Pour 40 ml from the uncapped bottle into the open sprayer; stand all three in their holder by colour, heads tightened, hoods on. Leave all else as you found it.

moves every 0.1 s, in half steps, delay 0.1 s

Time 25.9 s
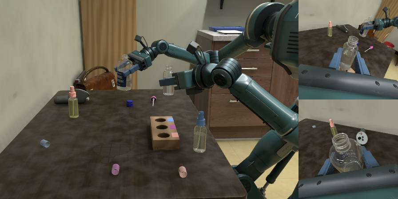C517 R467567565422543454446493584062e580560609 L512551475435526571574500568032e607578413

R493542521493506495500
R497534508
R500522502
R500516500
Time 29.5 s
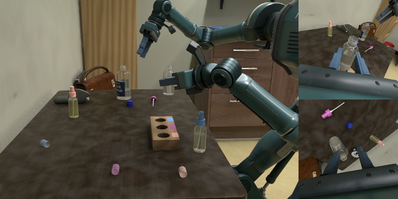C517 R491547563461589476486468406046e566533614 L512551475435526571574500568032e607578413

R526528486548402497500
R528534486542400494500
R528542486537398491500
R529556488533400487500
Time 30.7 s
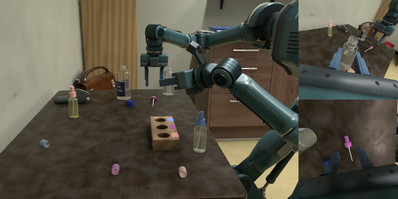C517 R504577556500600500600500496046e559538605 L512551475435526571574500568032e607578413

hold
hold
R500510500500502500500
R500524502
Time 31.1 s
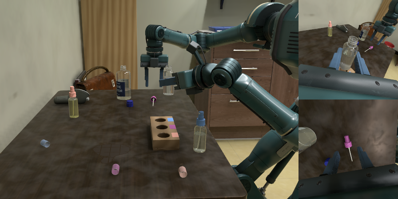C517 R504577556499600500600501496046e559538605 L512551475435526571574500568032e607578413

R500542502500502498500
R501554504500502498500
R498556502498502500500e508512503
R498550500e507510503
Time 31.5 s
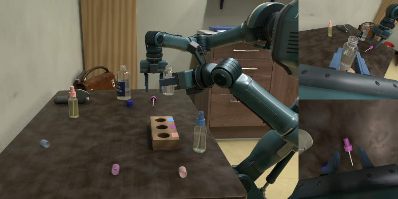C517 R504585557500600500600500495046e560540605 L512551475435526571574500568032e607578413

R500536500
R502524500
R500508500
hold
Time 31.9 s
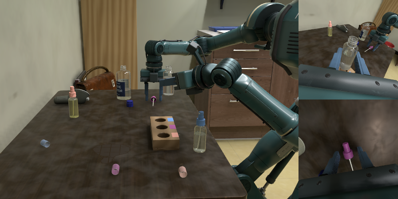C517 R504593557500600500600500494046e561542605 L512551475435526571574500568032e607578413

hold
R500500500500500500473
hold
hold
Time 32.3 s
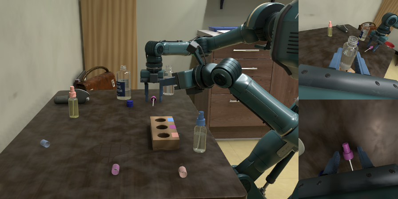C517 R504593557500600500600500494045e561542605 L512551475435526571574500568032e607578413

hold
hold
hold
hold
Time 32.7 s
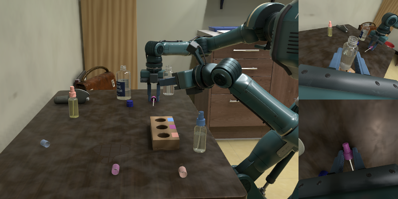C517 R504593557500600500600500494023e561542605 L512551475435526571574500568032e607578413

R500500500500500500495
hold
hold
hold
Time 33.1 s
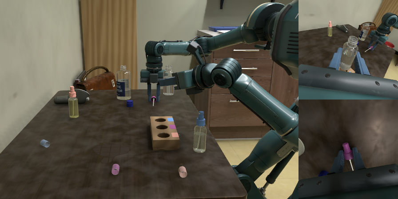C517 R504593557500600500600500494023e561542605 L512551475435526571574500568032e607578413

hold
R500490500 L507492505505498495500
R500478498 L516488512513494490500
R501460496503496504500 L527496522522486485500
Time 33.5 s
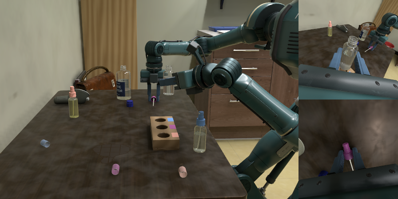C517 R504593557500600500600500494023e561542605 L512551475435526571573499568032e607578413

R502446488503486510500 L537512531529482478500
R504434471507468521500 L539532533531482477500
R507426452511450533500 L535546529529484480500
R511420434515432544500 L525546521520490485500
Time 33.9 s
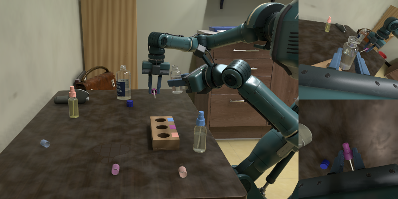C517 R504581553489599502599511510023e560538606 L520554481430522568562473574032e618587423

R511416422518420554500 L516534512511494490500
R513416411518414558500 L507518505
R515414405519410560500
R517414405518410558500
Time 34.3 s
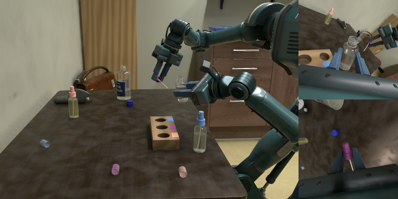C517 R506565538456590499573536558023e558535605 L523560484428521566557464574032e622589426

R518412404518412558500
R522412402517412560500
R524412402517410560500
R526412401518410558500
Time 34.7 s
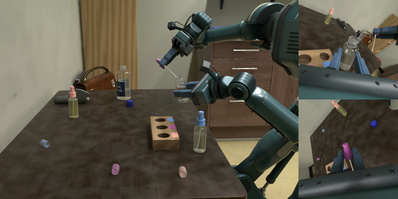C517 R510547518431567472506543590023e557531604 L523560484428522566557464574032e622589426

R530412401519410560500
R531420407516416556500
R529430421515426548500
R522446440511444535500
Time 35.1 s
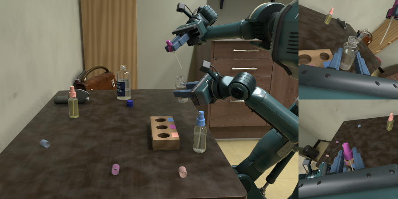C517 R515529498437545437437518576023e555527604 L523560484428522566557464574032e622589426

R514462460505462523500 L500500500502500500500
R505482481502482512500
R501494494501494504500
hold
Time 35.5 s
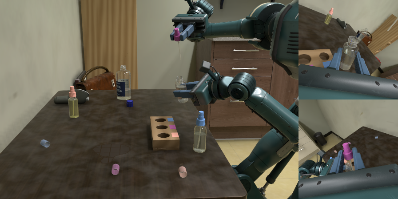C517 R518521488450538422416500554023e553523602 L523560484428521566557463573032e622589426

R498500500500500500500
hold
R500502500
R499506492
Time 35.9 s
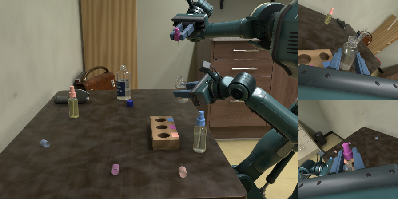C517 R518520488450537422416500554023e553523602 L523560484428521566557463573032e622589426

R497508480
R493514463502500500500
R493520449
R490522443502500500500
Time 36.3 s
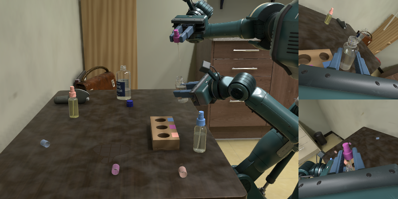C517 R518522484450538422416500554023e551524598 L523560484428521566557463573032e622589426

R490524445502500500500
R493524452502500500500
R497522464
R499520480
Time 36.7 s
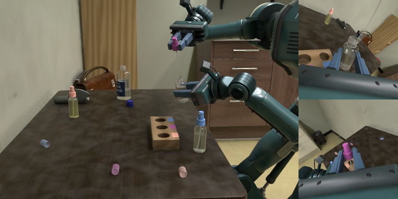C517 R516527473450540423416499554023e545527587 L523560484428521566557463573032e622589426

R501520492
R502524500
R505528505
R506534511
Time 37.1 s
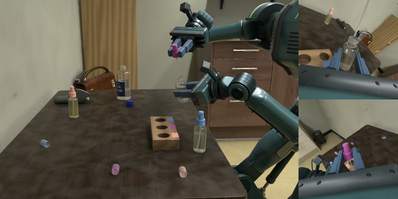C517 R516532470450540423416499554023e545530585 L523560484428521566557463573032e622589426

R506538513
R506542513
R508544513
R508540511
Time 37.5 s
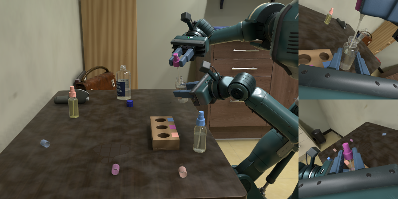C517 R517540473450540423416499554023e547534588 L523560484428521566557463573032e622589426

R505532509
R503522508500500498500
R501512504
R500506502
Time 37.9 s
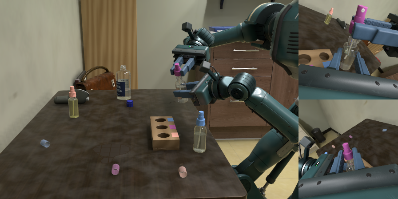C517 R518547475450540423416499554023e550538591 L523560484428521566557463573032e622589426

R500502500
hold
hold
hold
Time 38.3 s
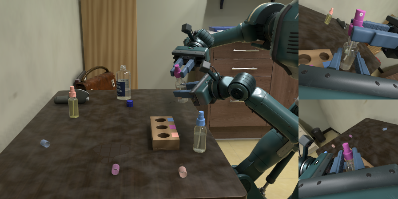C517 R518547475451540423416500554023e550538591 L523560484428521566557463573032e622589426

hold
hold
hold
hold
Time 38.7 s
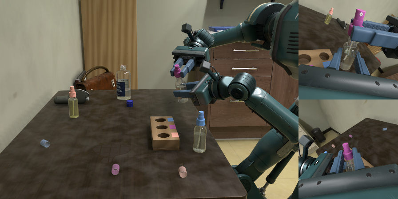C517 R518547475451540423416500554023e550538591 L523560484428521566557463573032e622589426

hold
hold
hold
hold
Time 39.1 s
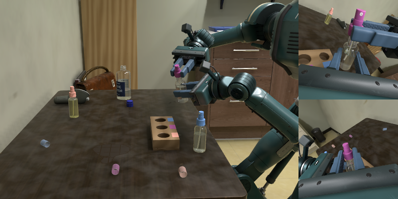C517 R518547475451540423416500554023e550538591 L523560484428521566557463573032e622589426

hold
hold
hold
hold
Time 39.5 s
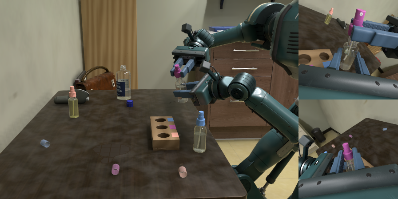C517 R518547475451540423416500554023e550538591 L523560484428521566557463573032e622589426

R500502502
R500504502500500498500
R501506504
R501506504502502498500
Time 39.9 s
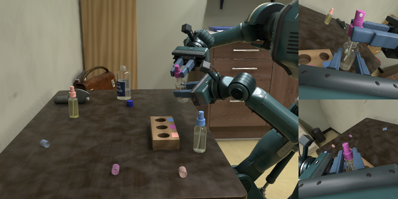C517 R518548475451540423416500554023e550538591 L523560484428521566557463573032e622589426

R501508504502502498500
R501510504
R501512506500500498500
R501512506
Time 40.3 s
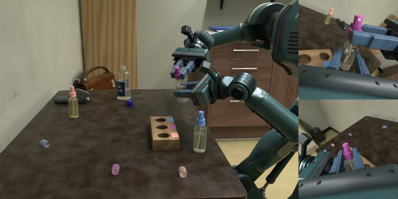C517 R519549476451541423416501554023e551539592 L523560484428521567557463573032e622589426

R503514506
R503514506
R503514504
hold
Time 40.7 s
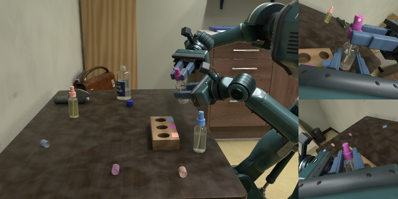C517 R519550477451540423416501554023e551540593 L523561484429522567557463573032e622589426

hold
hold
hold
hold
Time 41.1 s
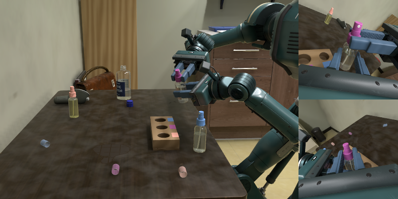C517 R519551477451541423416502554023e552540593 L523560484428521566557463573032e622589426

hold
hold
hold
hold
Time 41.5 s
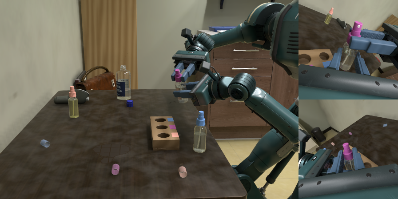C517 R519551477451541423416502554023e552540593 L523560484428521566557463573032e622589426

hold
hold
hold
hold
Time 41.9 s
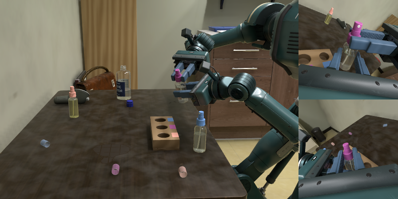C517 R519551477451541423416502554023e552540593 L523560484428521566557463573032e622589426

hold
hold
hold
hold
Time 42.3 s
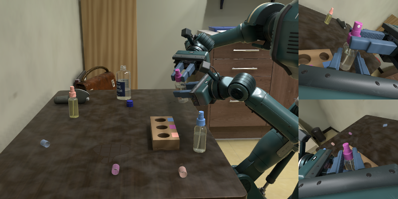C517 R519551477451541423416502554023e552540593 L523560484428521566557463573032e622589426

hold
hold
hold
hold
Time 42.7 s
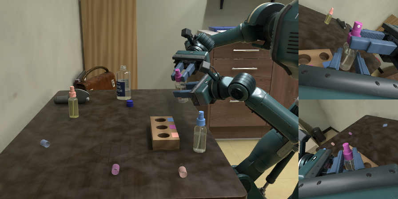C517 R519551477451541423416502554023e552540593 L523560484428521566557463573032e622589426

hold
hold
hold
hold
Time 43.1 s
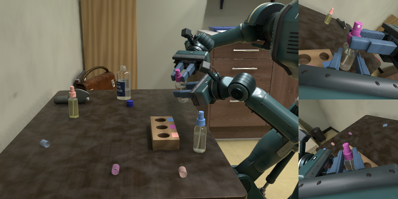C517 R519551477451541423416502554023e552540593 L523560484428521566557463573032e622589426

R498504502502500500523
hold
hold
hold
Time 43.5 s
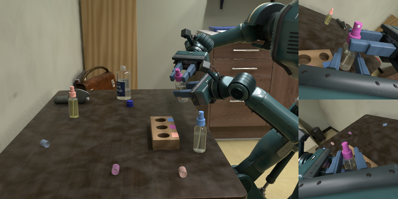C517 R519552477451542423416502554039e552540593 L523560484428521566557463573032e622589426

hold
hold
hold
R500500500506500497500 L500500500498500500500
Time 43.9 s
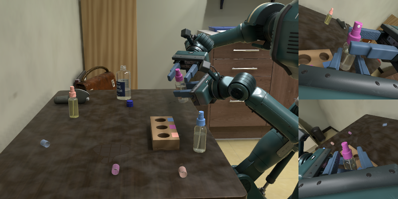C517 R519552477451542423416502554046e552540593 L523560484428521566557463573032e622589426

R503500504513500494500 L500500500494500503500
R505500505522500487500 L500500498491500505500
R505500509532502481500 L500500498489500508500
R505500509537502476500 L500500498487500508500
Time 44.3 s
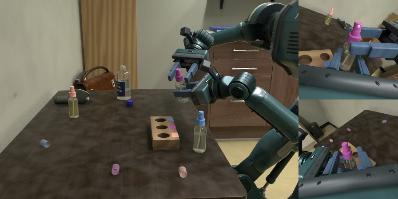C517 R519552478453550427416501555046e549536591 L523560484428522566558467575032e622588426

R506500511543502474500 L500500500485500508500
R506498511545500473500 L500500500485500508500
R505494509543500474500 L500500498485500508500
R505494509543502474500 L498500498485500508500
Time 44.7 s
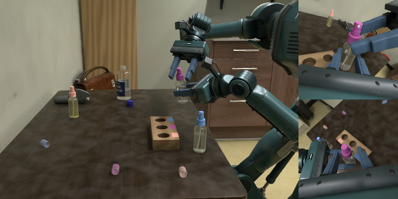C517 R521551480464576446417501556046e543524583 L523560483427524563559478577032e621588424

R505492509545502473500 L498500498485500510500
R503492508545500473500 L500502498483500510500
R503490504543500474500 L502502498483500509500
R503490504539502474500 L500500500485500508500
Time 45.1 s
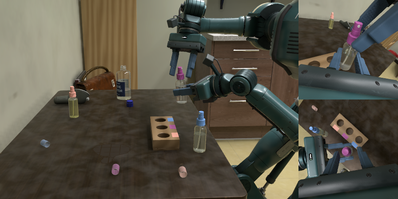C517 R522550481481594472417500556046e539514569 L523560483425526560560491579032e621587423

R502490502535502477500 L498500500487500508500
R500494502528500484500 L500500500491500505500
R498496500519500489500 L500500500494500503500
hold
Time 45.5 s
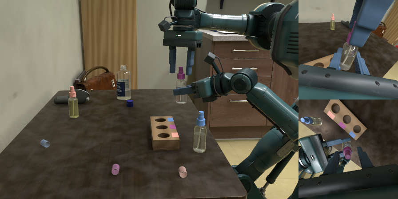C517 R523548482499600498417500556046e538508554 L522561483423528557560502580032e620587422

hold
hold
R500500500
hold
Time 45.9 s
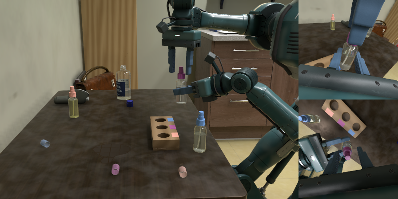C517 R522548482500600500417500556046e538508553 L522561483423528557560503580032e620587422

hold
hold
hold
hold
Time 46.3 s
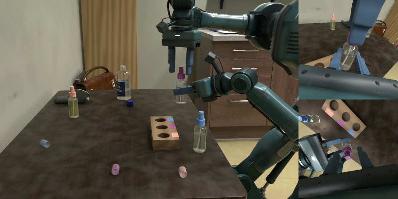C517 R522548482500600500417500556046e538508553 L522561483423528557560503580032e620587422

hold
hold
hold
hold
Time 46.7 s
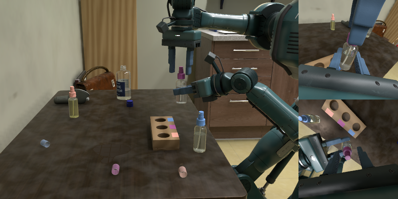C517 R522548482500600500417500556046e538508553 L522561483423528557560503580032e620587422

hold
hold
hold
R502504500498500498500
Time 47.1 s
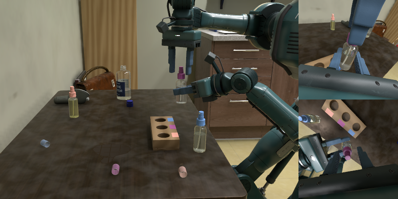C517 R522548482500600500417500556046e538508553 L522561483423528557560503580032e620587422

R504508501495500497500
R506514501493500497500
R506516499493500497500
R504516497
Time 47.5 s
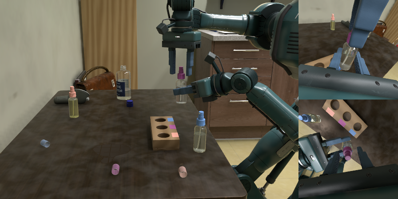C517 R523549482502600497417503556046e538510555 L522561483423528557560503580032e620587422

R500512500
hold
R500502500
hold
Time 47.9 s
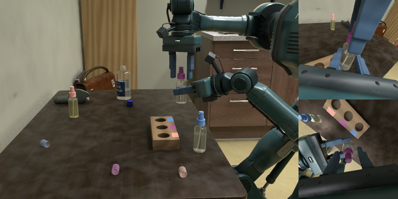C517 R523552482502600495417505556046e538511556 L522561483423528557560503580032e620587422

R500500500500500500468
R500500500
hold
hold
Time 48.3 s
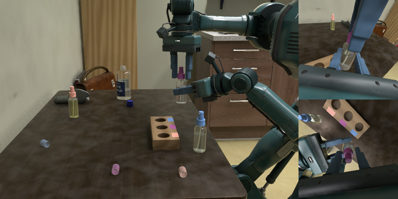C517 R523552482502600495417505556032e538511556 L522561483423528557560503580032e620587422

hold
hold
hold
hold
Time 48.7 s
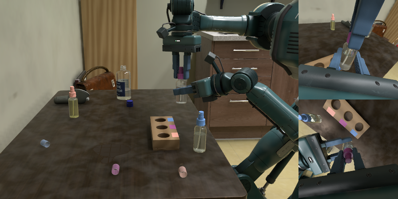C517 R523552482502600495417505556023e538511556 L522561483423528557560503580032e620587422

hold
hold
hold
R500500500500516500500
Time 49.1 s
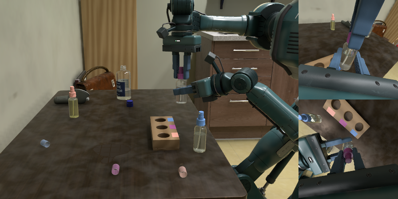C517 R523552482502600495417505556023e538511556 L522561483423528557560503580032e620587422

R500500500500538498500
R500500500499566496500
R500500500501588496500e500496502
R500500500501600496500
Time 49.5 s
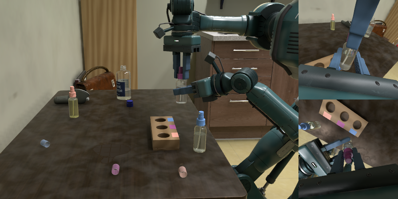C517 R523552482503600495435505575023e538512556 L522561483423528557560503580032e620587422

R500500500501606496500
R500502500501608496500e500494502
R498502500501606496500 L500500498
R498500500502608498500
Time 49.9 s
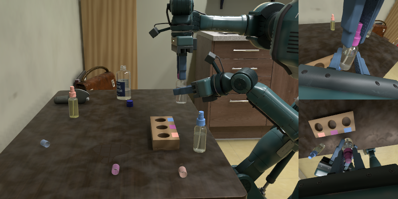C517 R524552482503600495502505600023e538511556 L522561483423528557561503580032e620587422

R498500500502608498500
R500500502502606498500e501494504
R500500502501606496500
R500500502503608495500
